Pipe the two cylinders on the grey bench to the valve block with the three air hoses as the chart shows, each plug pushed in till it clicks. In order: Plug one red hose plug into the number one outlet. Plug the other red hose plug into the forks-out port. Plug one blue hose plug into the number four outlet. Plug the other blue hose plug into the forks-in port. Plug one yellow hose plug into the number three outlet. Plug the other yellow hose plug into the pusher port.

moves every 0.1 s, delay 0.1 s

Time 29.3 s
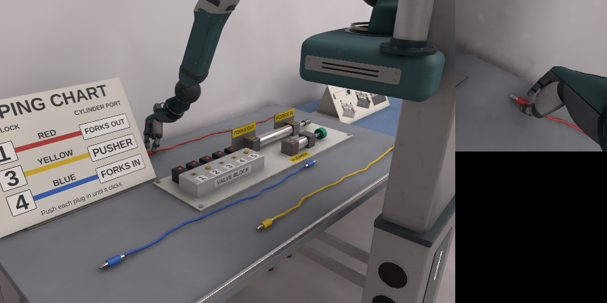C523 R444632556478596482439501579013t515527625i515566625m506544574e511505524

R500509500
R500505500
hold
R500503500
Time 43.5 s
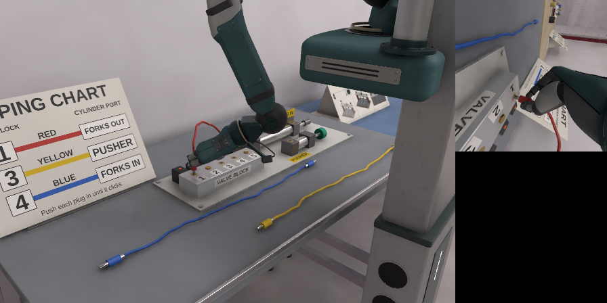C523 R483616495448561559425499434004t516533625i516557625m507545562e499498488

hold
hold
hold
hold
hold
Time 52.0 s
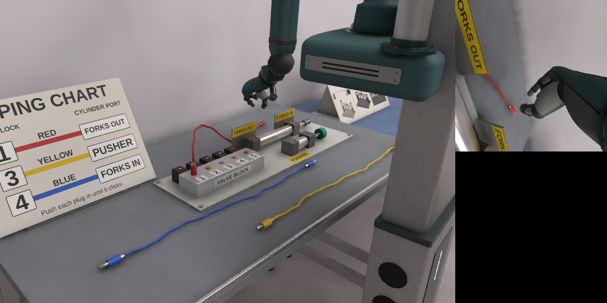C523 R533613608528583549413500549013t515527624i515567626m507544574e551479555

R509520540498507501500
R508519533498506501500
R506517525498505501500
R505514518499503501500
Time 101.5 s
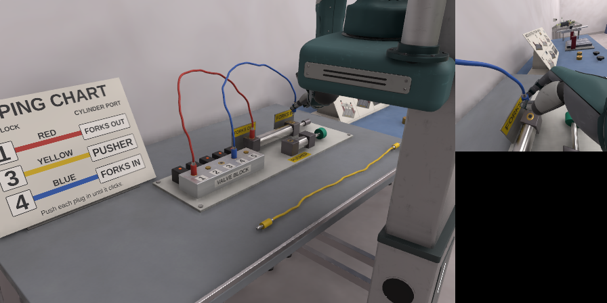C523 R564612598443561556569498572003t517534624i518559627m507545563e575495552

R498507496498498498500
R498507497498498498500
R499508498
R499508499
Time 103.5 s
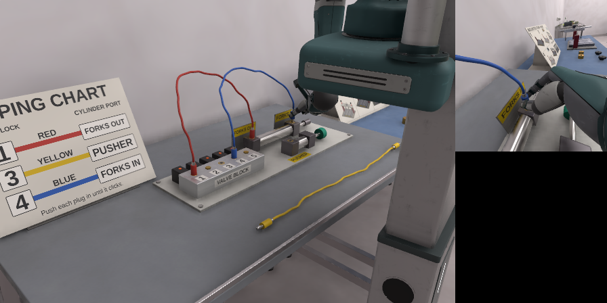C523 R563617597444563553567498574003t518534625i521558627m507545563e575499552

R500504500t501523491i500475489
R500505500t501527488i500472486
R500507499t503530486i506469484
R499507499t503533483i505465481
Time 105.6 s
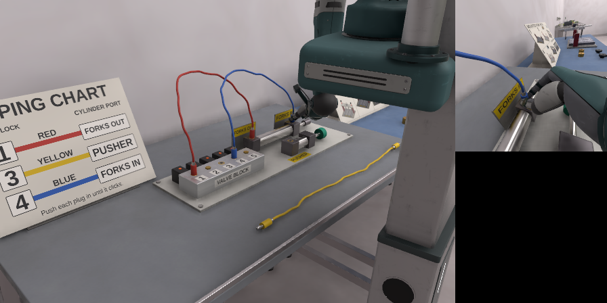C523 R564621596444564553567498574001t520536624i516558626m507545563e575503553

hold
R500500500
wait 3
Rt500532485i507466482
Rt500514495i503484494
Rt500499500i500501500
Rt500497500i500503500
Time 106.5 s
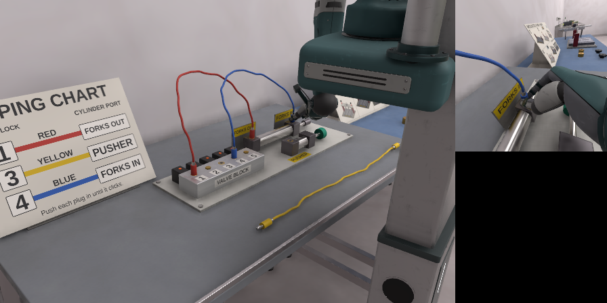C523 R564621597444564553567498574002t521535624i516559626m507545563e575503553

Rt500496500i499504500
Rt497492500i499508499m500499504
Rt496493500
Rt496496500i500504499m499499508
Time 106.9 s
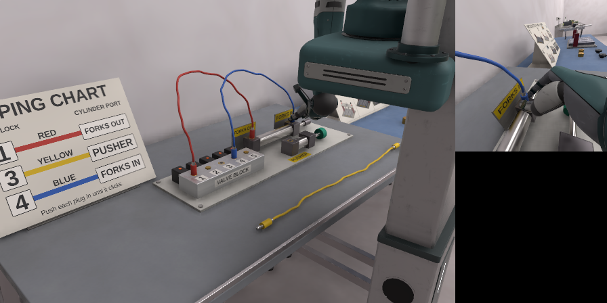C523 R564621597444564553567498574010t519529624i515565626m507544565e575503553

hold
Rt498501500i500499500
Rm500500502
Rm500500502
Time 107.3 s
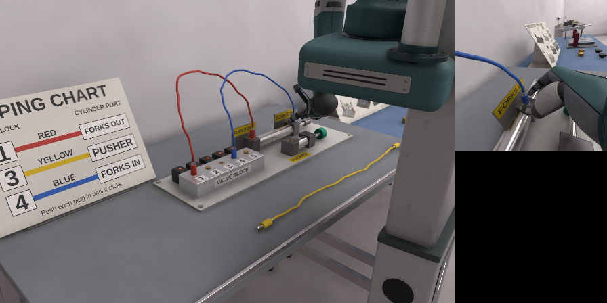C523 R564621597444564553567498574013t515527624i515567625m506543572e575503553

Rm500500502
Ri500499500m500500502
R503496497500501500500m500501502
R507492493
R511487489500502500500
R513484487500503500500
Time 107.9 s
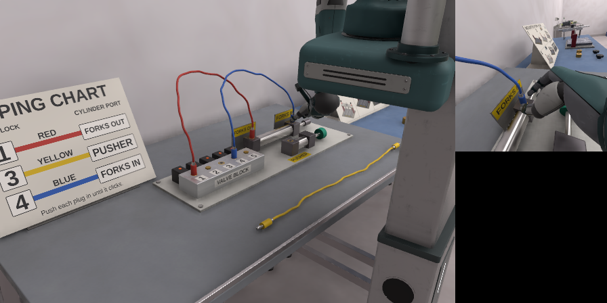C523 R566618594445564554569498573013t515527624i515567625m506544574e577500552

R513483488500503500500
R510484490500503500500
R506490494
R502496498
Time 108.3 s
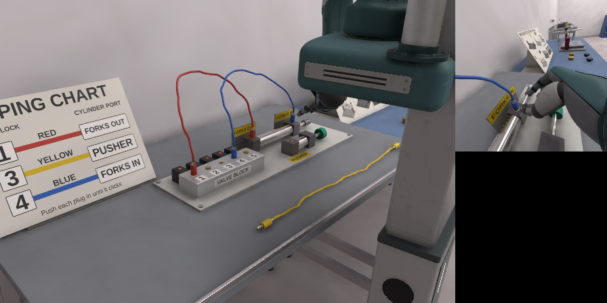C523 R571612590447564556571498570013t515527624i515567625m506544574e580494552

hold
hold
hold
B493500495
B478500484
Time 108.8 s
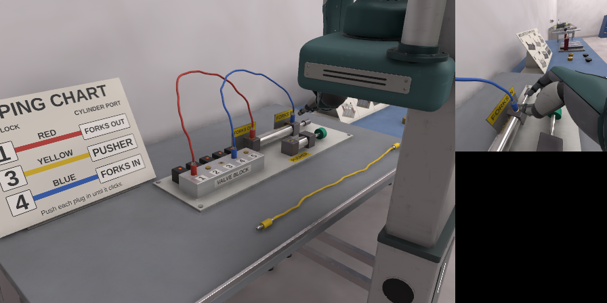C523 R571612590447564556572498570013t515527624i515567625m506544574e581494552

B463501473
R504498498 B455501467
B458501470
B471501479
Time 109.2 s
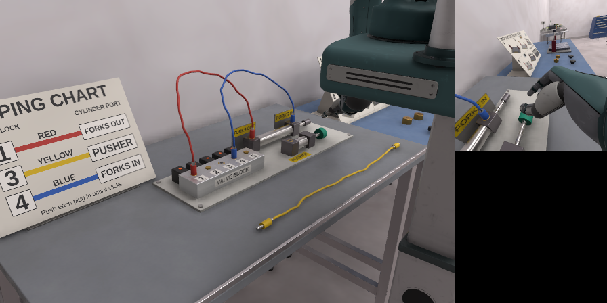C523 R596611580452563560577498564013t515527624i515567625m506544574e601494542

B487500490
R497501502
hold
hold
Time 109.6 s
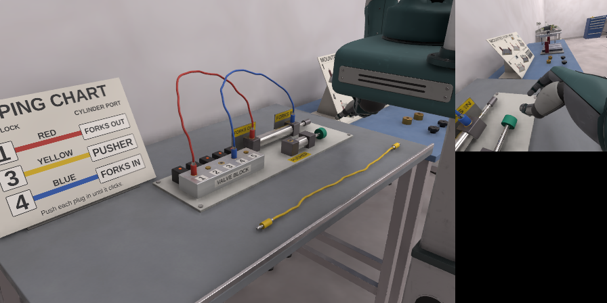C523 R599612579453564561578498563013t515527624i515567625m506544574e605494540

hold
R494500493500498500500
R485500487499497499500
R477501478499494499500
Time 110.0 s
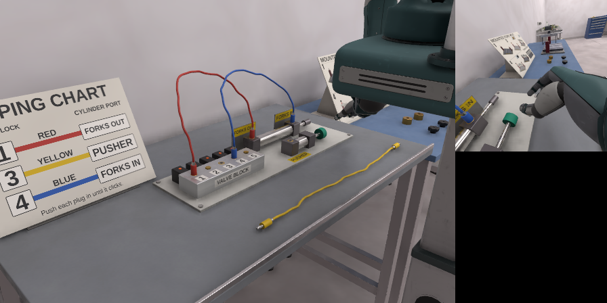C523 R596612575451564559576498565013t515527624i515567625m506544574e603494540

R471501471499493499500
R466502466498491499500
R463502464498489498500
R461502463498488498500
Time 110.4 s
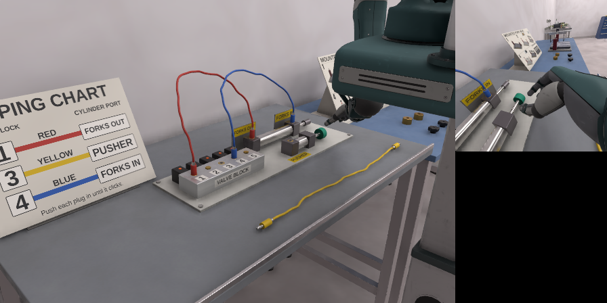C523 R582613560446567550567498575013t515527624i515567625m506544574e594496540

R462503462499488499500
R462504461499487499500
R462504461499486498500
R463504460498485498500
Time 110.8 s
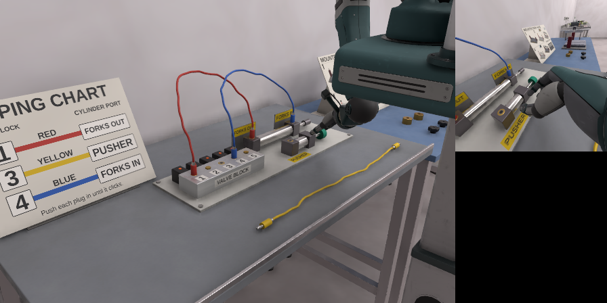C523 R567614544439570538551498586013t515527624i515567625m506544574e580502539

R464504460498485499500
R464504459499484499500
R465505459499483498500
R466505459499482498500
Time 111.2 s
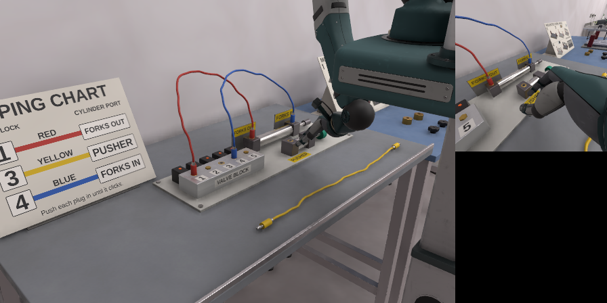C523 R553616527434572522531498595013t515527624i515567625m506544574e563508534

R467505458499482498500
R469505457499481498500
R472506457499481498500
R474506458499481498500
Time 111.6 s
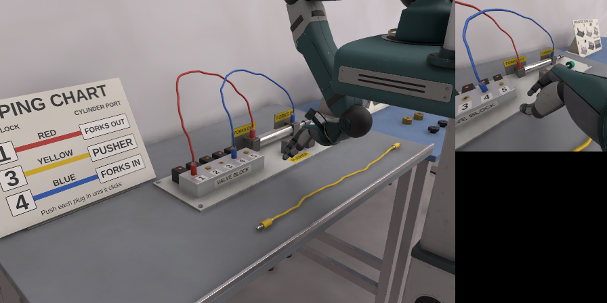C523 R542619509433574504505499600013t515527624i515567625m506544574e545513524

R476506458499481498500
R479506457499481499500
R482506457500481499500
R486507456500481498500
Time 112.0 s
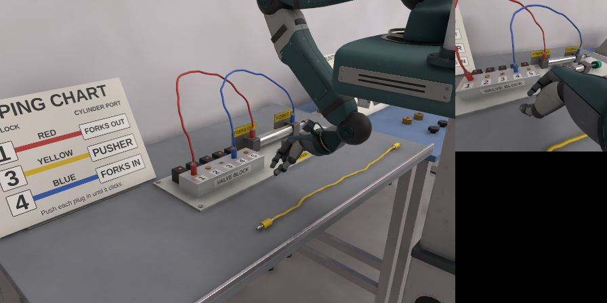C523 R535621493436576489482499598013t515527624i515567625m506544574e530517509

R489507456500481498500
R495507457500483498500
R499507461500484499500
R504507465500486499500
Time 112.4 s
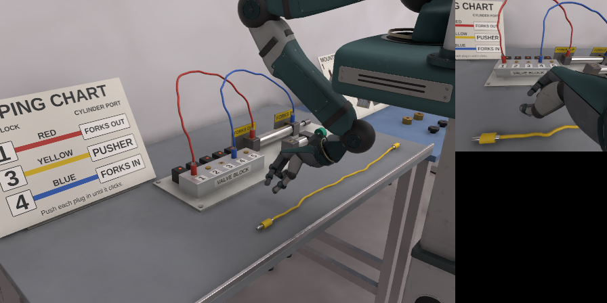C523 R532624475443578474458499591013t515527624i515567625m506544574e520523491

R506506470500488499500
R508505476500491499500
R508503482500493499500
R505502490
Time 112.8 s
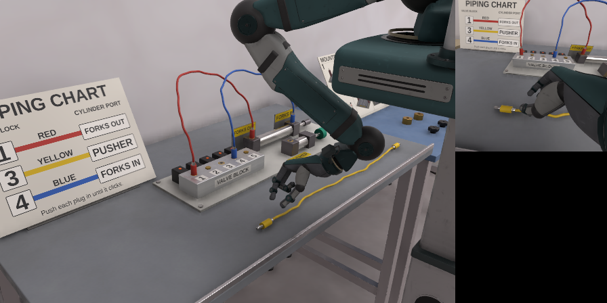C523 R536626465448579467446500584013t515527624i515567625m506544574e517528481

hold
R500500500500500500500
hold
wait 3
R495502496500497500500
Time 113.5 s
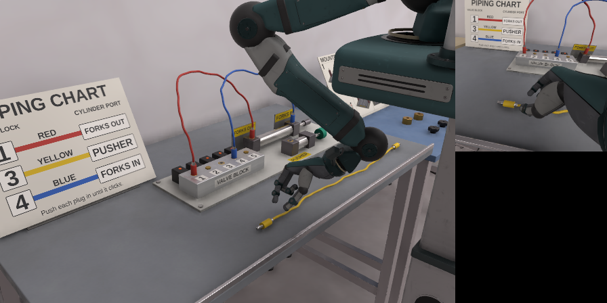C523 R536626464449579466445500583013t515527624i515567625m506544574e517529480

R489504491500494500500
R484506488500492500500
R482508487501492500500
R485513488501492499500
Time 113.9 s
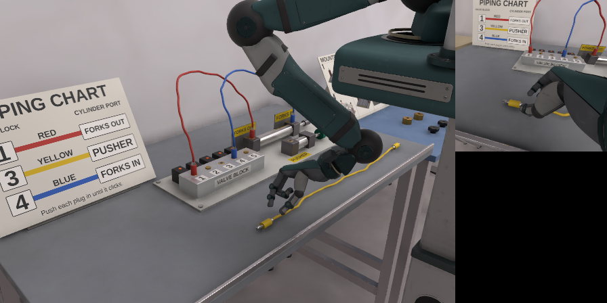C523 R531629460452579462437500578013t515527624i515567625m506544574e515526472

R489516491501494499500
R495515495500497500500
R498512498
R500507500
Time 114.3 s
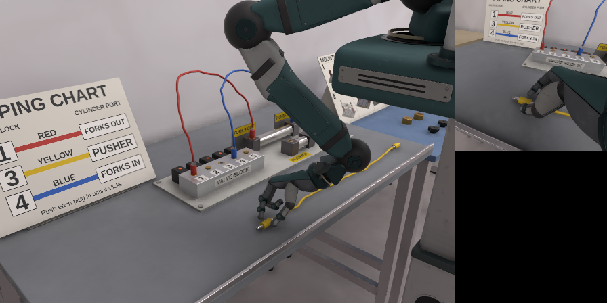C523 R528634457455579460433499574013t515527624i515567625m506544574e515529468

hold
hold
Rt498504500i500495500
hold
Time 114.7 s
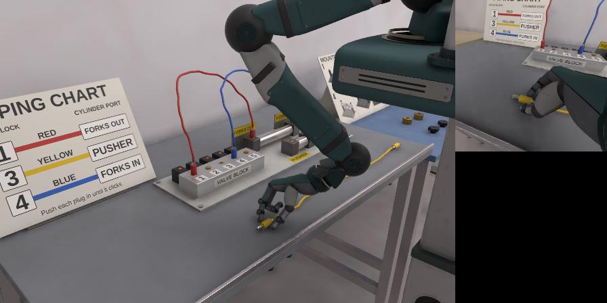C523 R528635457454579460433499574013t517528624i516566626m506544574e515529468

hold
Rt499504500i500493500
Rt498504500i500493500
Rt498504500i500493500
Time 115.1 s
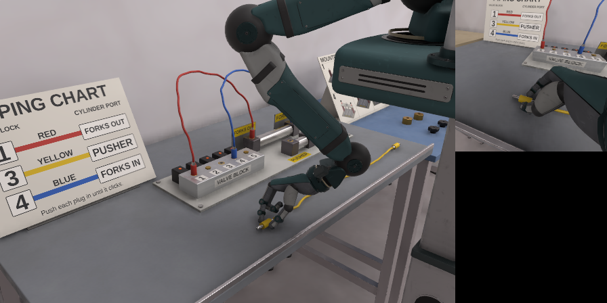C523 R528635457454579460433499574006t516532625i516562627m506544574e515529468

Rt499505500i501491499
Rt499501500i500492499
Rt499506498i501490497m500500499
Rt500511496i502485494m500500497
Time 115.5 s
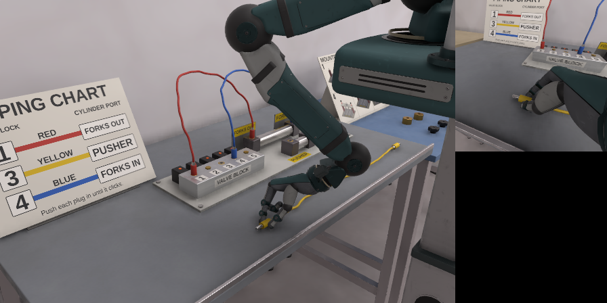C523 R528635457454579460433499574004t516533625i516559627m506544574e515529468

Rt501516494i503481492
Ri502483493m500500497
Rt500516495m500500497
Rm500500497
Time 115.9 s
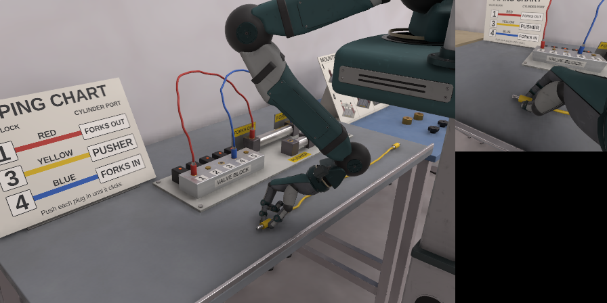C523 R528635457454579460433499574003t516533624i516558626m506544570e515529468

Rm500500497
R500502500t501520493i504480493m500500497
R496497502501500499500t502529488i506471487m500500497
R491491505504499499500t502531486i506469485m500500497
R488486508508496499500t503529488i503471486m500500497
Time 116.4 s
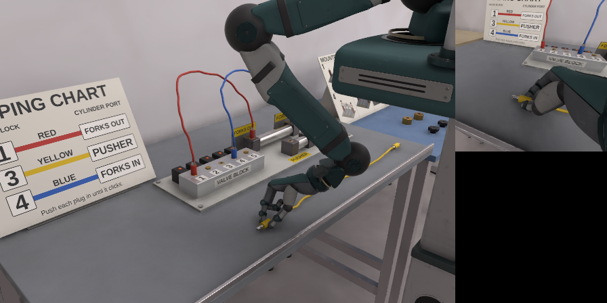C523 R527634458455580460433499574002t515534624i518557626m506544566e514526469

R488484509512493499500t503522492i503479491m500500497
R488484511515491500500t503516495i503485494
R488485512516490500500m500501498
R488486513517490499500t504516495
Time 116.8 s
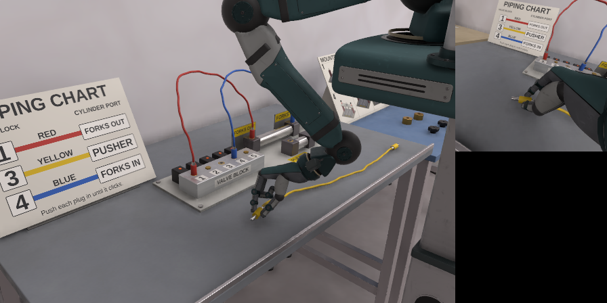C523 R521627463460587473424485563003t514534624i518558626m506544563e513517473

R489486514517490498500
R490487515517491498500
R490487516517491499500
R490488516517491498500
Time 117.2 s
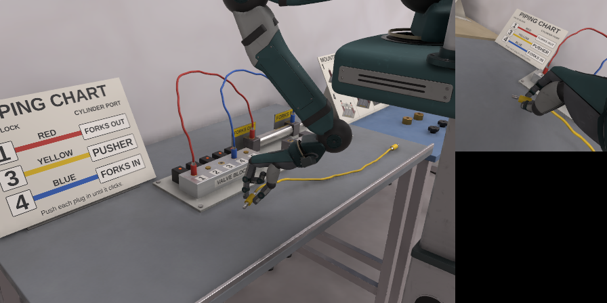C523 R517622470464593490416473548004t516533625i517558626m506545562e513508477

R490488516517491498500
R491489517517491497500
R491490517518491497500
R491491517518492497500
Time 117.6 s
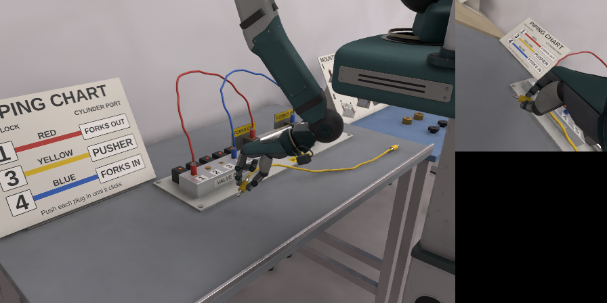C523 R513617477468594509410467529004t516533625i517558626m506545562e514500481

R492491518517492497500
R492491518517492496500
R492492518517492496500
R493493518518492496500
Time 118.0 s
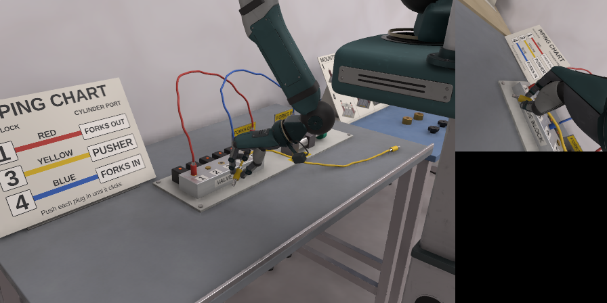C523 R510614484470592526407466512004t517533625i517558626m506545562e516495484

R493493519518492496500
R493493519518493496500
R492494520517493496500
R493495520517493495500
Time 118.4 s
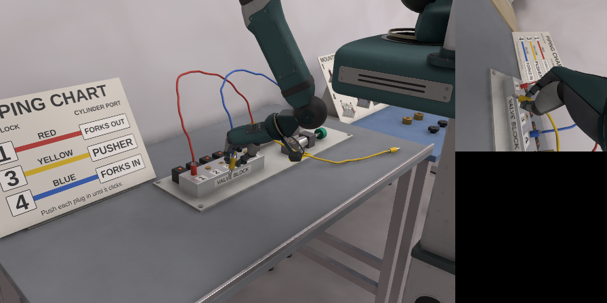C523 R507611492471584546405471493004t517533625i517558626m506545562e518491487

R494496520518493495500
R494497520518493495500
R493498520517493494500
R493499519516494494500
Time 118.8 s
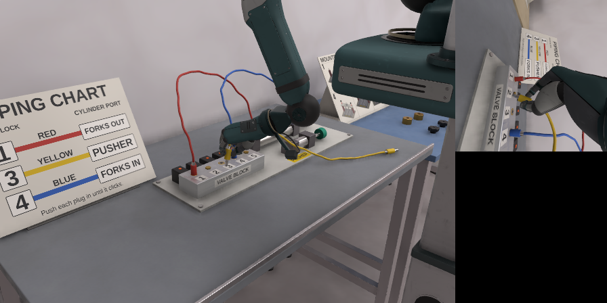C523 R504609501471573562404482478004t517533625i517558626m506545562e519490491

R495500518515495495500
R495502517513496496500
R496504516510497496500
R496507514506499497500
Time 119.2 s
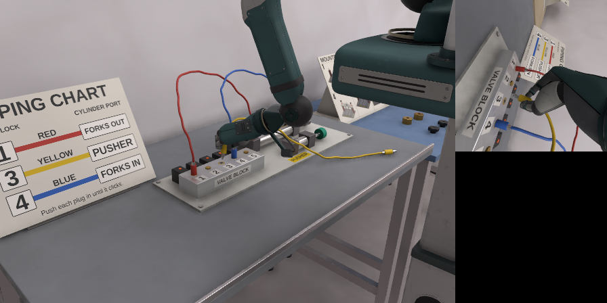C523 R501609509471561574405494468004t518533625i517558626m506545562e520491493

R497508511503501499500
R498506507
hold
hold
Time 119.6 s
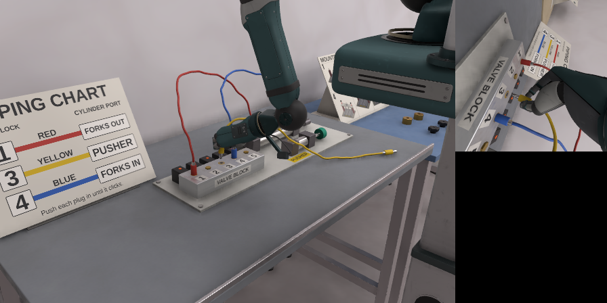C523 R500612513472558577405496468004t518533625i517558626m506545562e521493495

hold
hold
hold
hold
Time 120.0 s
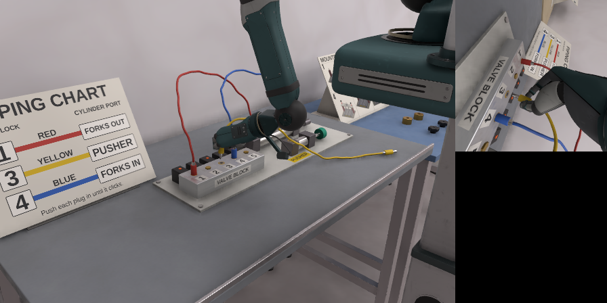C523 R500612513472558576405496468004t518533625i517558626m506545562e521493495

hold
hold
hold
hold
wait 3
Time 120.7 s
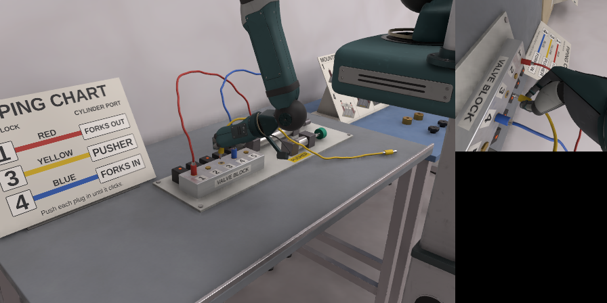C523 R500612513472558576405496468004t518533625i517558626m506545562e521493495

hold
hold
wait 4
Rt500517494i502485495
hold
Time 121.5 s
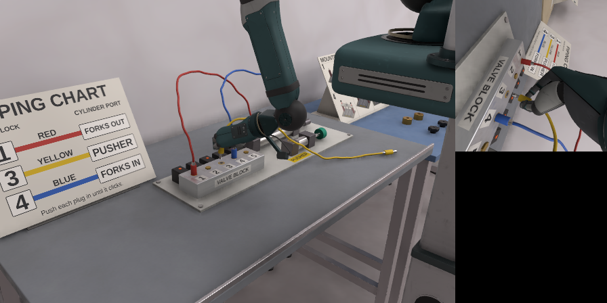C523 R500612513472558576405496468004t518533625i517558626m506545562e521493495

hold
hold
hold
hold
